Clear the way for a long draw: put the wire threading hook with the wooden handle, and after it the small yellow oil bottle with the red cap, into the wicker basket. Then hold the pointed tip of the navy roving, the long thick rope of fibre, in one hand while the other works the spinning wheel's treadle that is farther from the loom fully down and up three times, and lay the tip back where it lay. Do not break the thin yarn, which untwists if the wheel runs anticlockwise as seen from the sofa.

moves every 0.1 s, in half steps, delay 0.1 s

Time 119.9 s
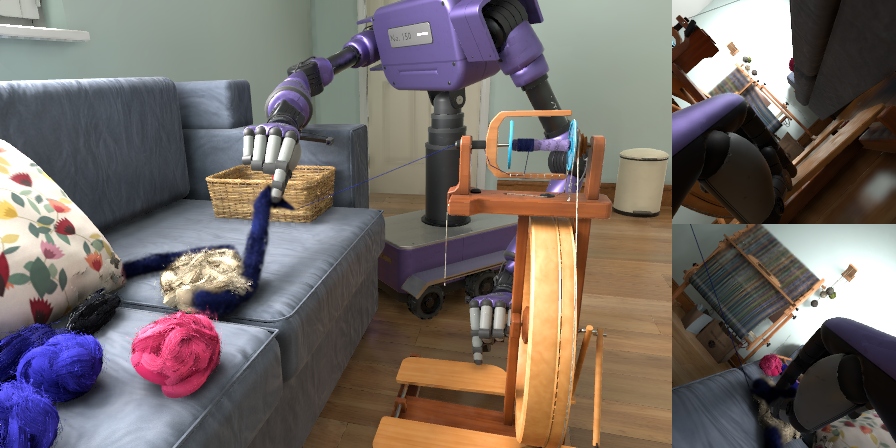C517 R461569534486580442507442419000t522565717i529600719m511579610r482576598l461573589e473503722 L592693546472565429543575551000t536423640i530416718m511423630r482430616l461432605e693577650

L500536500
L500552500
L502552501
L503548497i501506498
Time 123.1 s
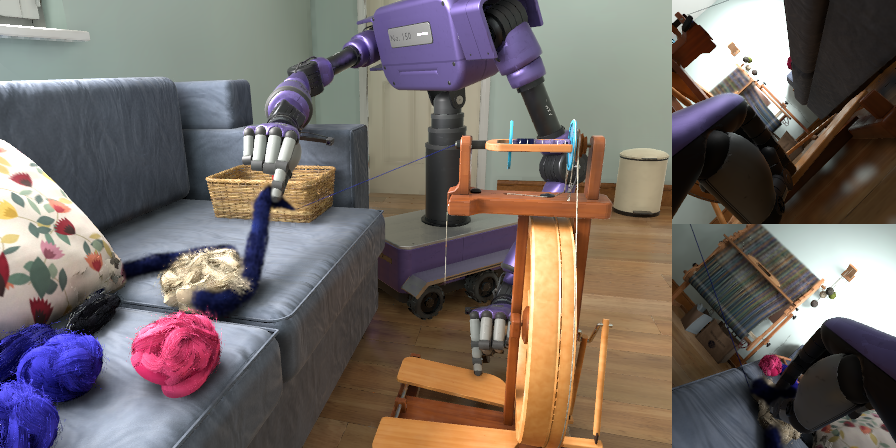C517 R461569534486580441507442419000t522565717i529600719m511579610r482576598l461573589e473504722 L592701546471564428542576550000t537423640i530413719m511423630r482430616l461432605e685582647

L498456499i501506498
L499454502i501505498
L503468503i500498501
L503480500
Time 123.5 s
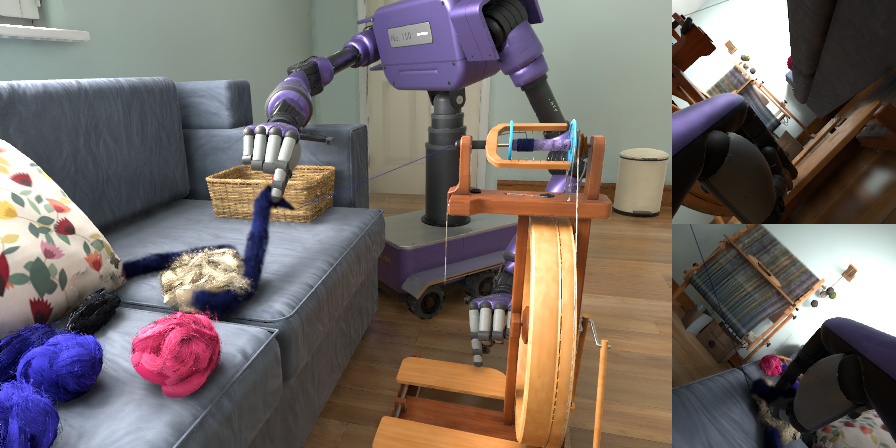C517 R461569534486580442507442419000t522565717i529600719m511579610r482576598l461573589e473503722 L591693546473566430543574552000t537423640i531421716m511423630r482430616l461432605e692578650

hold
L500498500
L500504500
L500504500
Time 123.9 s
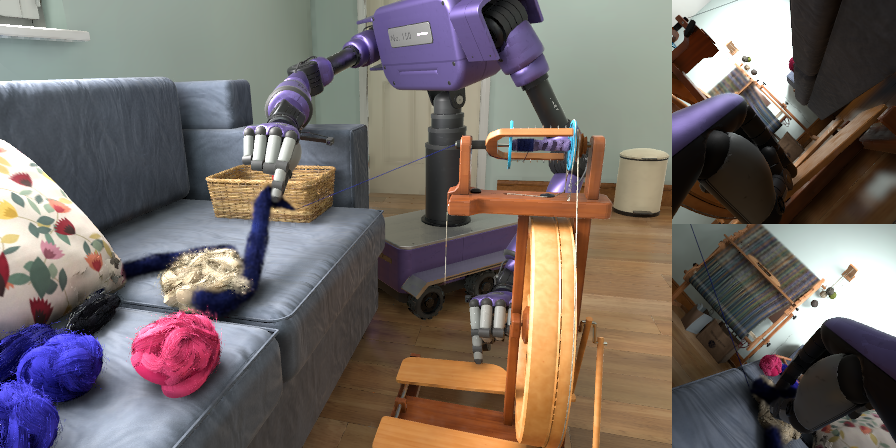C517 R461569534486580442507442419000t522565717i529600719m511579610r482576598l461573589e473503722 L592692546472565429543574551000t537423640i531417718m511423630r482430616l461432605e694577651

L500508500
L502516501
L500532500
L500546500
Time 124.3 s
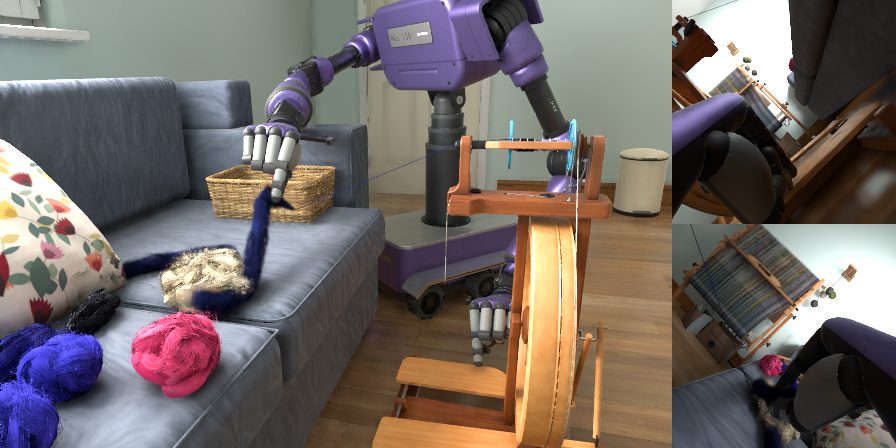C517 R461569534486580441507442419000t522565717i529600719m511579610r482576598l461573589e473503722 L592695546472564429542575551000t537423640i531417718m511423630r482430616l461432605e692578649

L500544500
L500538500i500501500
L501530498
L500518497i500504499
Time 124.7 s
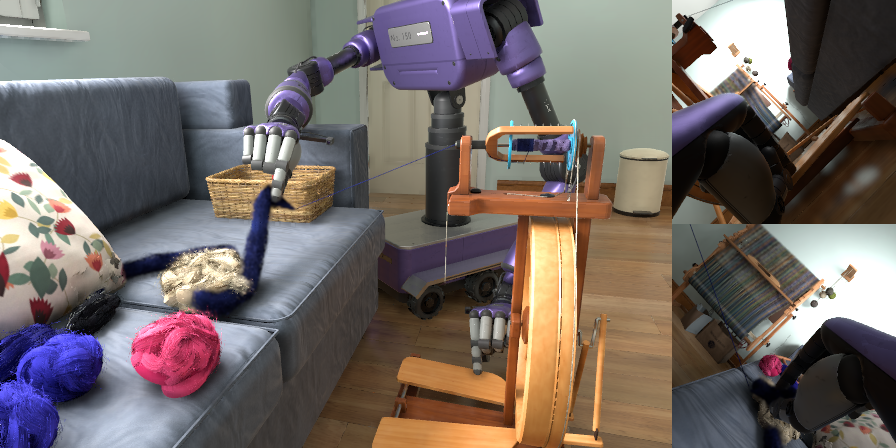C517 R461569534486580441507442419000t522565717i529600719m511579610r482576598l461573589e473503722 L592701546471563428542576550000t537423640i530413719m511423630r482430616l461432605e685582646

L498504496i500505498e496504507
L498490496i501506498
L500476497
L502466501i500503499
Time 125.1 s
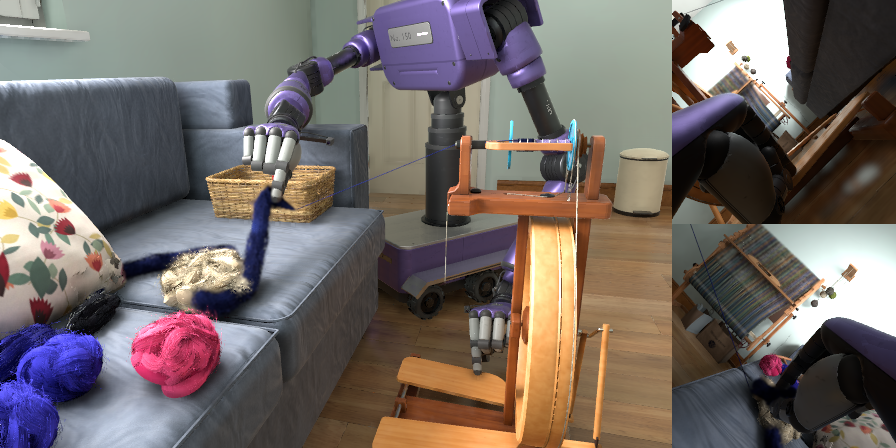C517 R461569534486580442507442419000t522565717i529600719m511579610r482576598l461573589e473503722 L591700545472565429542575551000t537423640i530415718m511423630r482430616l461432605e686581648

L502466501i501505498
L503470500i500499500
L500478500
L502482501i500498501
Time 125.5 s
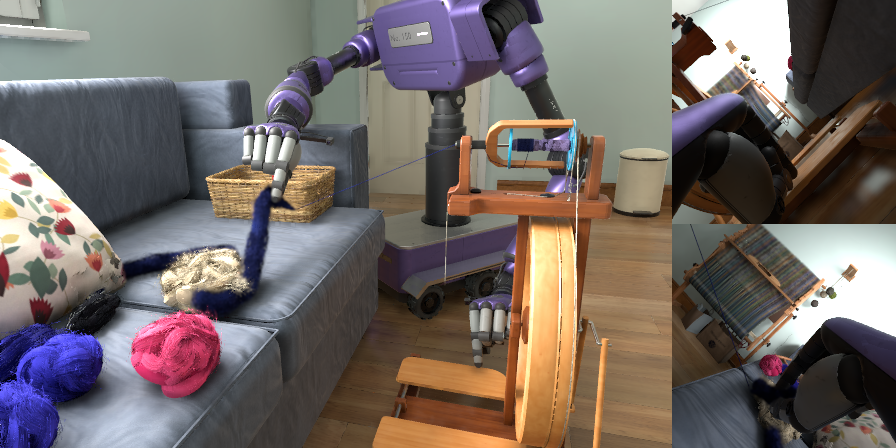C517 R461569534486580442507442419000t522565717i529600719m511579610r482576598l461573589e473503722 L592694545473565429543574552000t537423640i531418717m511423630r482430616l461432605e692578650

L500488500i500501500
Li500501500
Li500499500
hold
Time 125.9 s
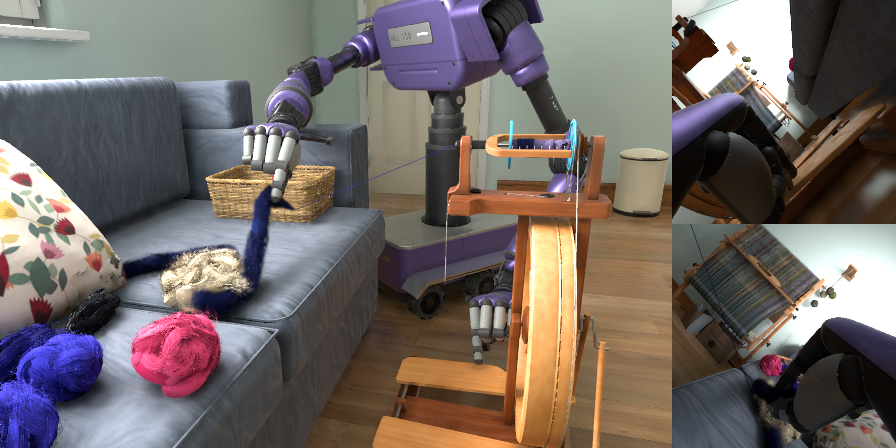C517 R461569534486580442507442419000t522565717i529600719m511579610r482576598l461573589e473503722 L592692546472565429543574551000t537423640i530417718m511423630r482430616l461432605e694577650

hold
Li499497501
Li499497501
L498498499
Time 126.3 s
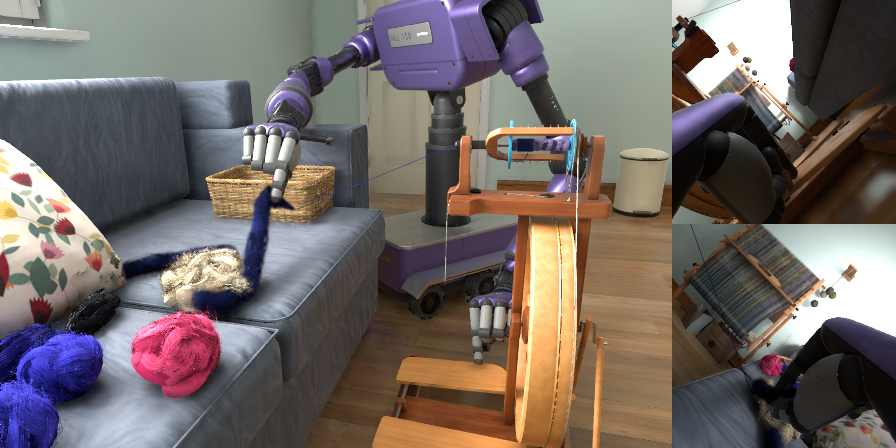C517 R461569534486580442507442419000t522565717i529600719m511579610r482576598l461573589e473503722 L592692545472565429543575551000t537423641i531419717m511423630r482430616l461432605e693577650

hold
hold
hold
hold
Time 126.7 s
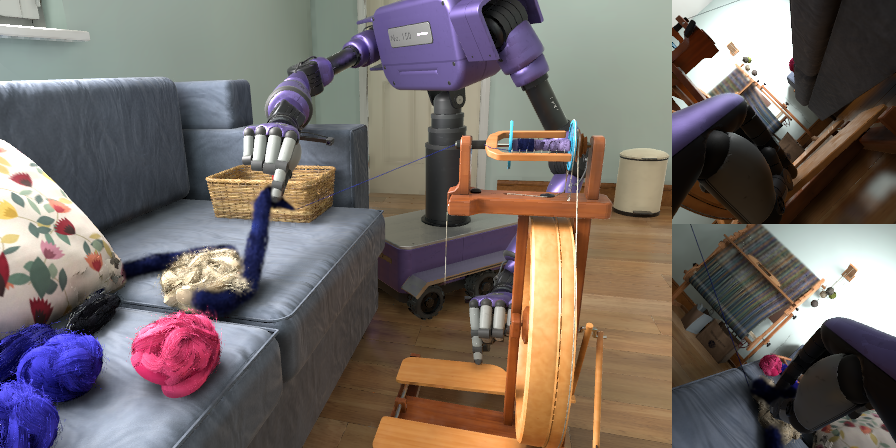C517 R461569534486580442507442419000t522565717i529600719m511579610r482576598l461573589e473503722 L591692545472565429543575551000t537423641i531419717m511423630r482430616l461432605e693577650

hold
hold
hold
hold
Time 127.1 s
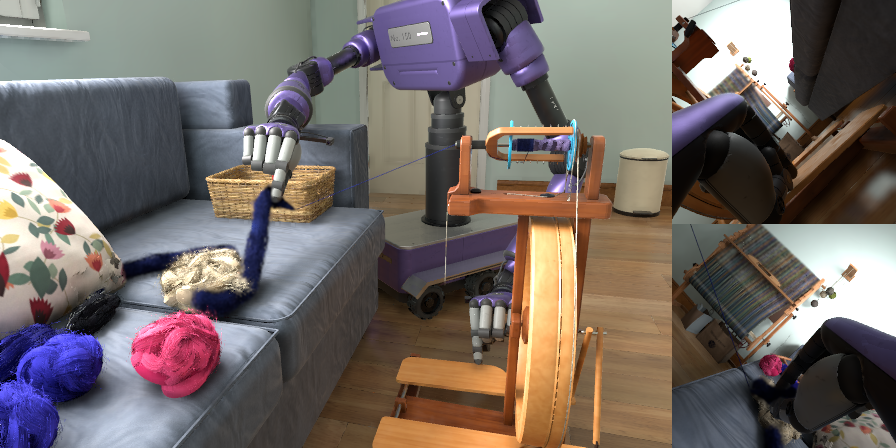C517 R461569534486580442507442419000t522565717i529600719m511579610r482576598l461573589e473503722 L591692545472565429543575551000t537423641i531419717m511423630r482430616l461432605e693577650

hold
hold
hold
hold
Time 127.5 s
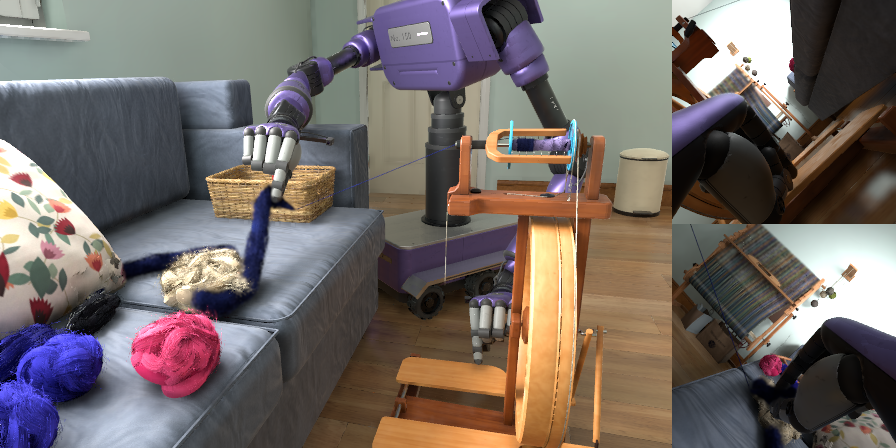C517 R461569534486580442507442419000t522565717i529600719m511579610r482576598l461573589e473503722 L591692545472565429543575551000t537423641i531419717m511423630r482430616l461432605e693577650

L500498503
L502490510
L501478520
L502462534e521488537
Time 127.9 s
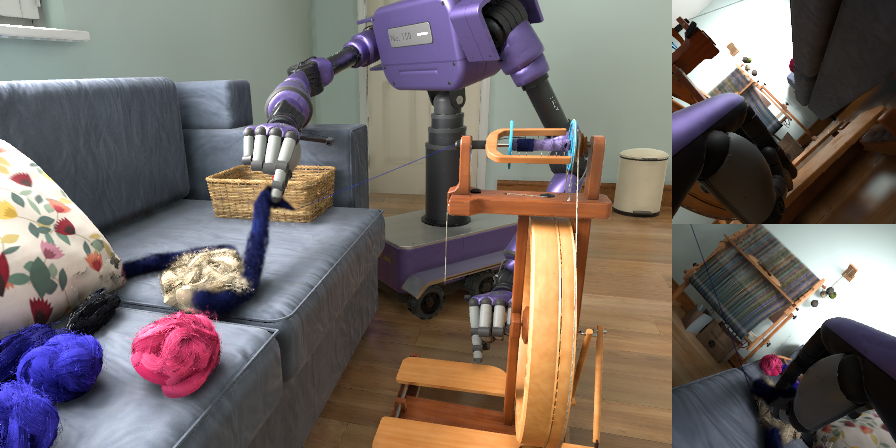C517 R461569534486580442507442419000t522565717i529600719m511579610r482576598l461573589e473503722 L591691547472565429543574551000t537423641i531419717m511423630r482430616l461432605e694577650

L505450549
L507436565
L506424572e552464532
L506418572e553460525
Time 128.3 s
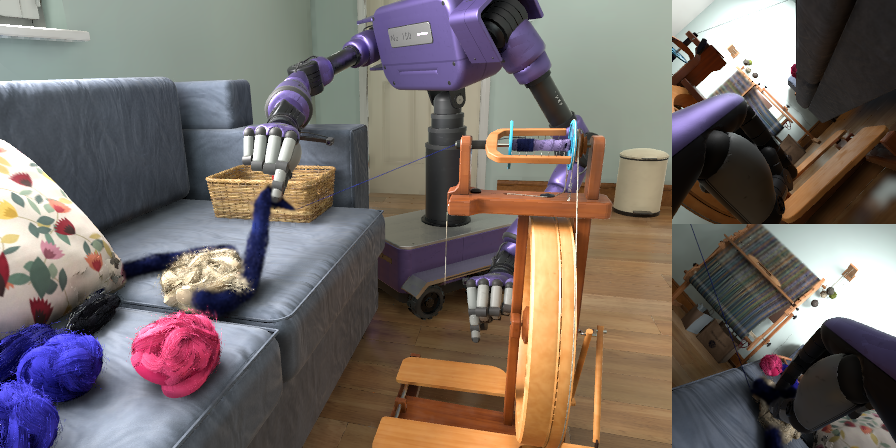C517 R461569534486580442507442419000t522565717i529600719m511579610r482576598l461573589e473503722 L592679558473566430543573552000t537423641i530419717m511423630r482430616l461432605e702571661

L504412562e549458526
L505404546e551454502
L504400535e551454494
L505402525e543456506
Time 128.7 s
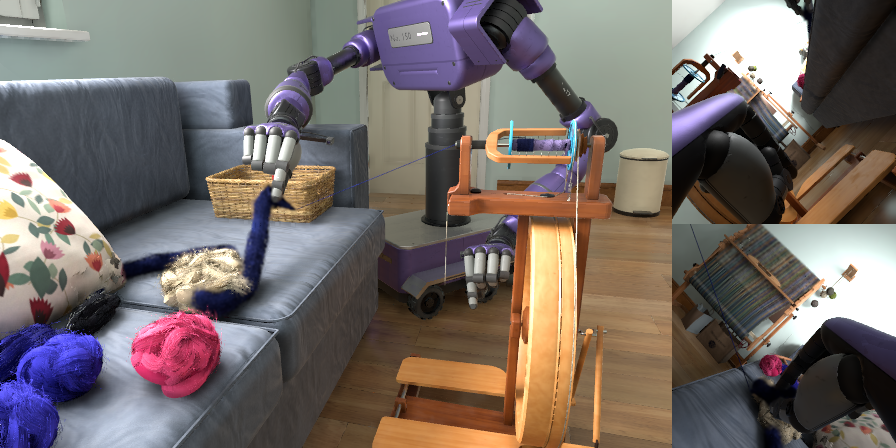C517 R461569534486580442507442419000t522565717i529600719m511579610r482576598l461573589e473503722 L593660570474566430543573553000t537423641i530419717m511423630r482430616l461432605e715560667

L504400522
L504394520
L506394521
L506392521e528458529
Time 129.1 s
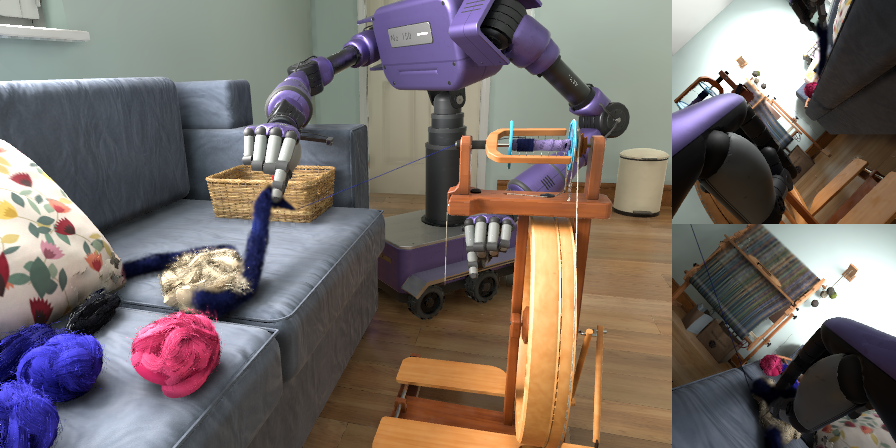C517 R461569534486580442507442419000t522565717i529600719m511579610r482576598l461573589e473503722 L594638575473566430544573553000t537423641i530419717m511423630r482430616l461432605e726548671

L507390519e531456504
L504388520e535454478
L504394520e530456484
L505406518
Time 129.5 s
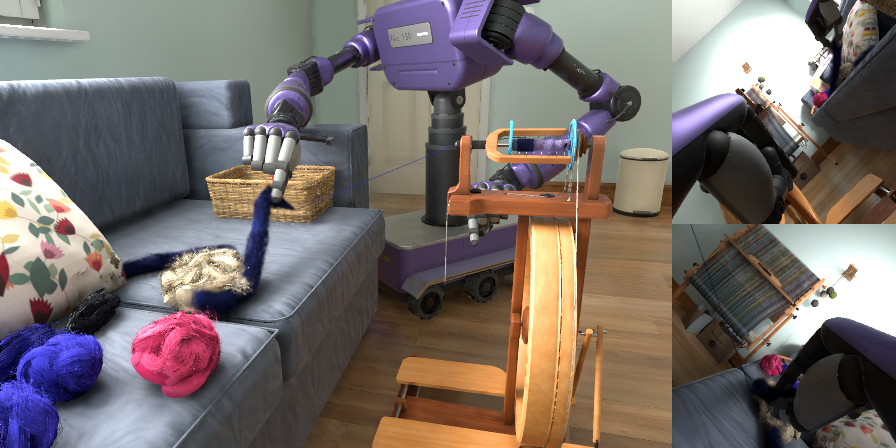C517 R461569534486580442507442419000t522565717i529600719m511579610r482576598l461573589e473503722 L595614579473566430543573553000t537423641i530419717m511423630r482430616l461432605e735535674

L505422515
L502446510
L502464507
L503484503
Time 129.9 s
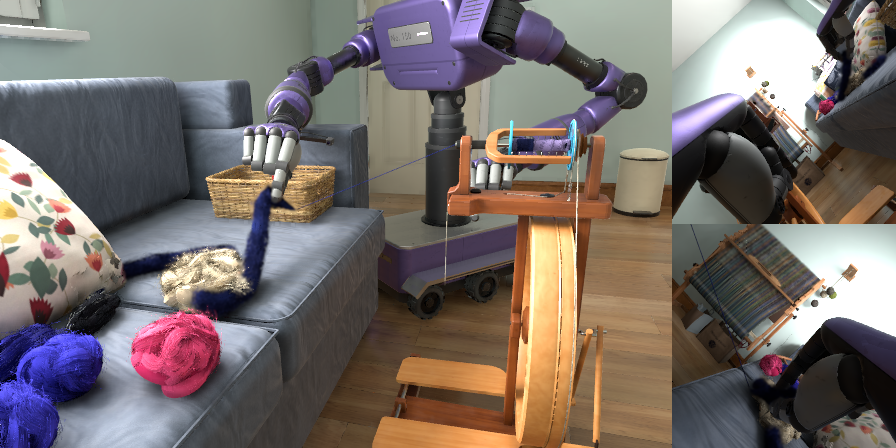C517 R461569534486580442507442419000t522565717i529600719m511579610r482576598l461573589e473503722 L595599582473566430543573552000t537423641i530419717m511423630r482430616l461432605e740526676

hold
hold
hold
L502498501i500497501
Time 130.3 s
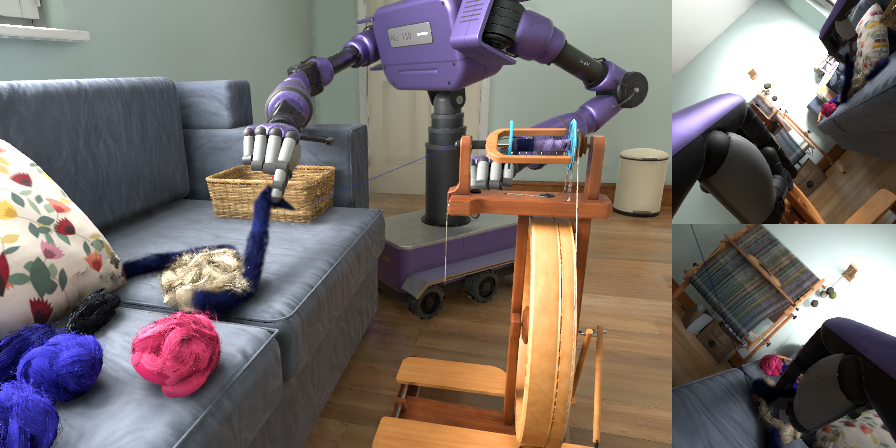C517 R461569534486580442507442419000t522565717i529600719m511579610r482576598l461573589e473503722 L595598582472565429543575551000t537423641i530419717m511423630r482430616l461432605e740525676

Lt500499509i498483505
Lt497513551i496458508
Lt492554575i495426504l501500500
Lt491586557i498429498
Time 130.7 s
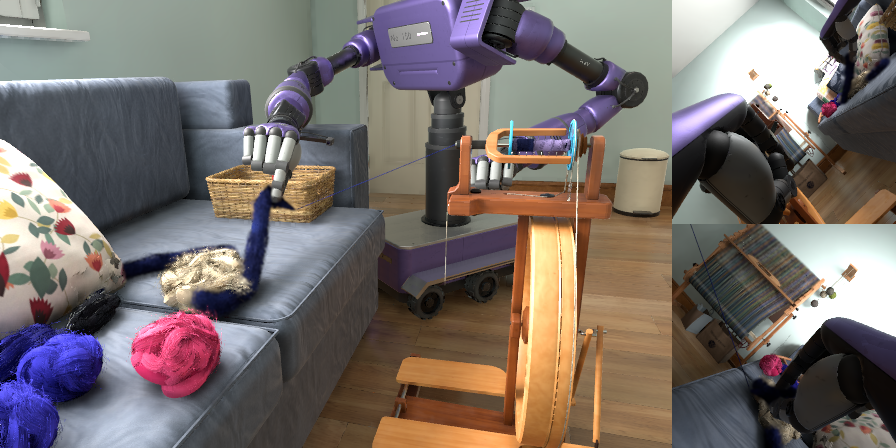C517 R461569534486580442507442419000t522565717i529600719m511579610r482576598l461573589e473503722 L595598582472565429543575551000t535429679i527389724m511423630r482430616l461432605e740525676

Lt494572521l502500500
Lt498540499
Lt499515497i500483495
Lt499507498
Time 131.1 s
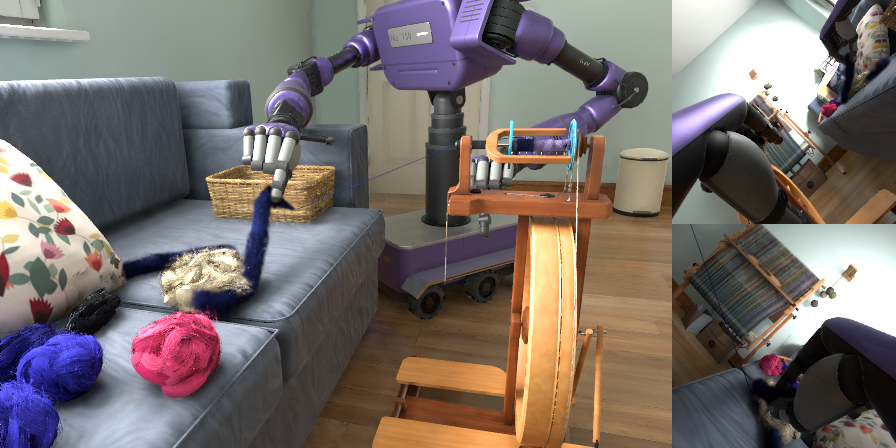C517 R461569534486580442507442419000t522565717i529600719m511579610r482576598l461573589e473503722 L595598582472565429543575551109t527512718i526331721m511423630r482430616l462432605e740525676

hold
Lt500501500
hold
hold
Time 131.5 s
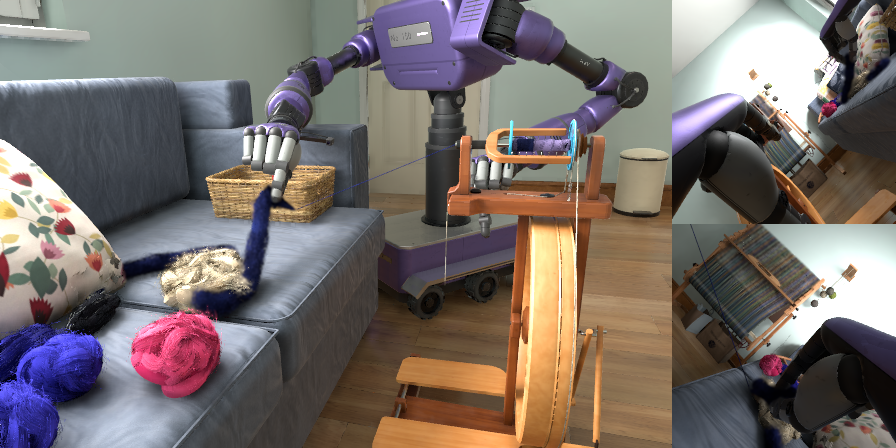C517 R461569534486580442507442419000t522565717i529600719m511579610r482576598l461573589e473503722 L595598582472565429543575551120t526519716i526322719m511423630r482430616l463432605e740525676

hold
hold
hold
hold
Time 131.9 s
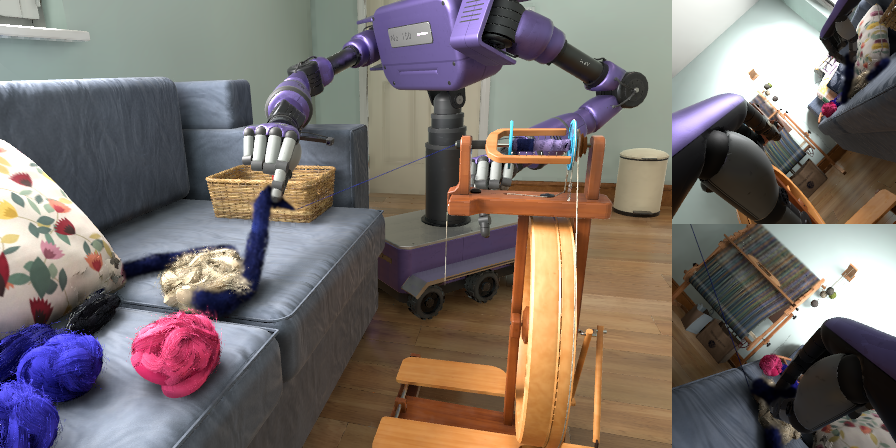C517 R461569534486580442507442419000t522565717i529600719m511579610r482576598l461573589e473503722 L595598582472565429543575551120t526519716i526322719m511423630r482430616l463432605e740525676

hold
hold
hold
hold
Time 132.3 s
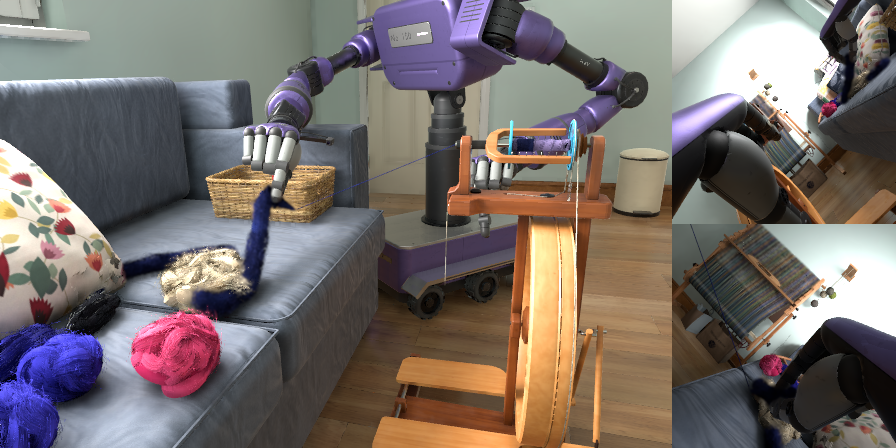C517 R461569534486580442507442419000t522565717i529600719m511579610r482576598l461573589e473503722 L595598582472565429543575551120t526519716i526322719m511423630r482430616l463432605e740525676

hold
hold
hold
hold
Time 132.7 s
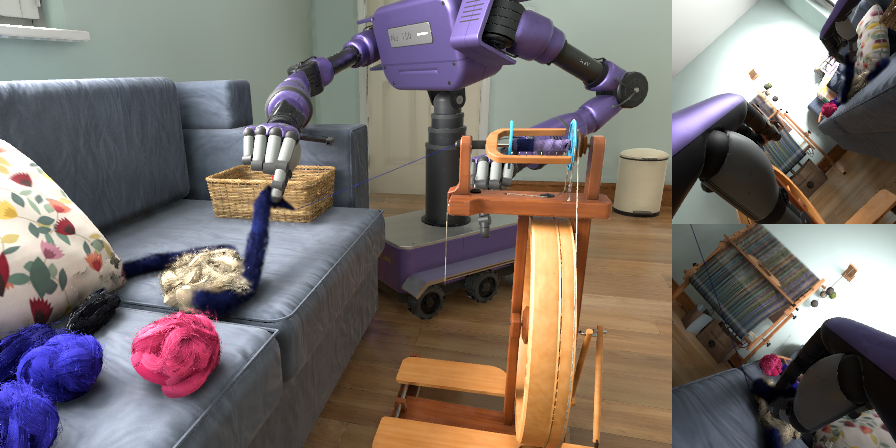C517 R461569534486580442507442419000t522565717i529600719m511579610r482576598l461573589e473503722 L595598582472565429543575551120t526519716i526322719m511423630r482430616l463432605e740525676

hold
hold
hold
hold
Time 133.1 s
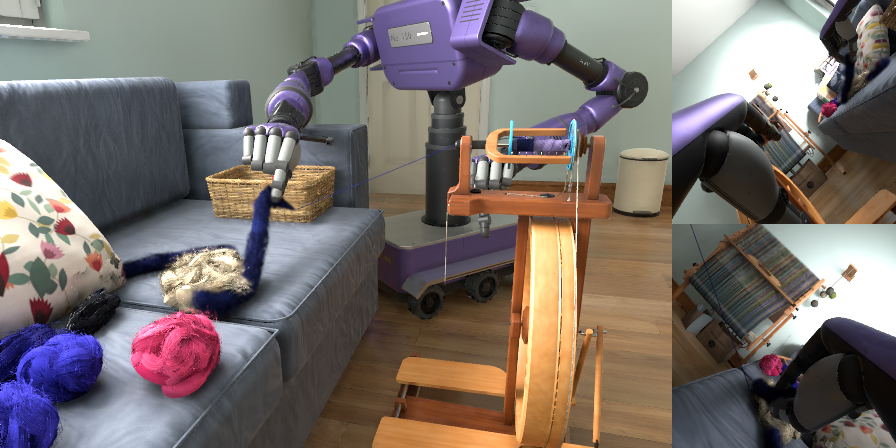C517 R461569534486580442507442419000t522565717i529600719m511579610r482576598l461573589e473503722 L595598582472565429543575551120t526519716i526322719m511423630r482430616l463432605e740525676

hold
hold
hold
hold
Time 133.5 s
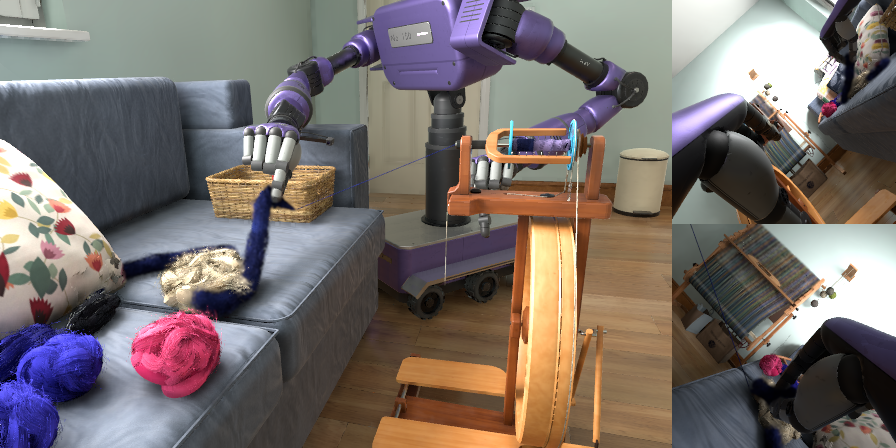C517 R461569534486580442507442419000t522565717i529600719m511579610r482576598l461573589e473503722 L595598582472565429543575551120t526519716i526322719m511423630r482430616l463432605e740525676

hold
hold
hold
hold
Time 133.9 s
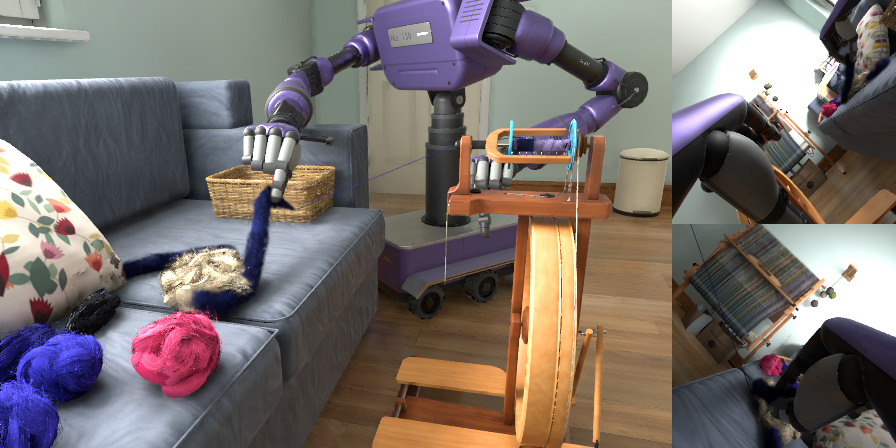C517 R461569534486580442507442419000t522565717i529600719m511579610r482576598l461573589e473503722 L595598582472565429543575551120t526519716i526322719m511423630r482430616l463432605e740525676

hold
hold
hold
L500500500
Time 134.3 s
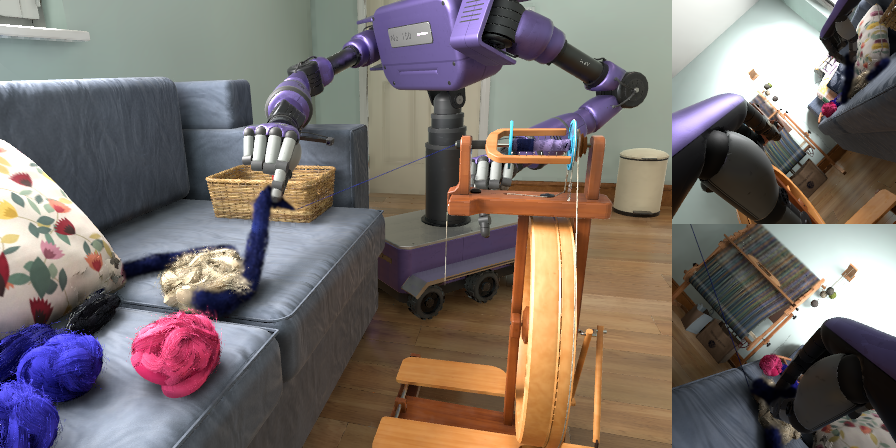C517 R461569534486580442507442419000t522565717i529600719m511579610r482576598l461573589e473503722 L595598582472565429543575551120t526519716i526322719m511423630r482430616l463432605e740525676

L491496498502498501500
L480492496503496503500t500496501i500505500
L461486493503492503500t500489502i500513501e467564490
L445484490505490504500t500488501e450586481
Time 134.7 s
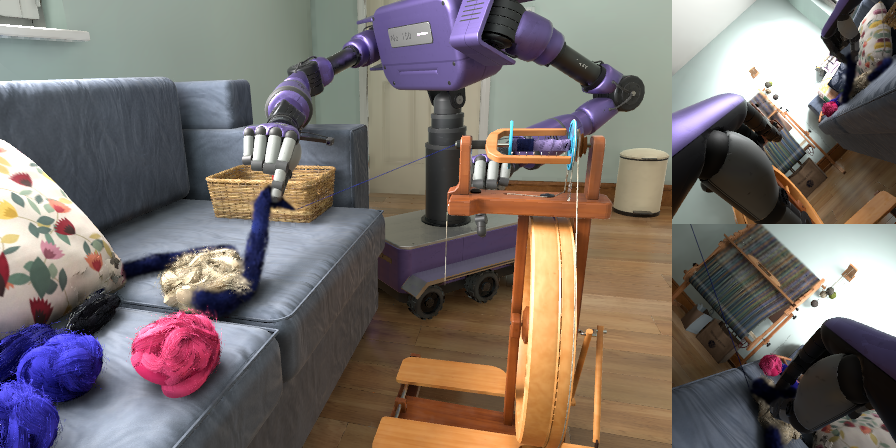C517 R461569534486580442507442419000t522565717i529600719m511579610r482576598l461573589e473503722 L592597582473565429541574553113t526516717i526329721m511423630r482430616l463432605e739528677

L427480484508488507500t500487500i500504498e435606480
L418474482509486508500t500490500i500506499e419616477
L418474482509486508500t500489500i500510500e406618477
L419474483509488508500t500489500i500511500e402612463
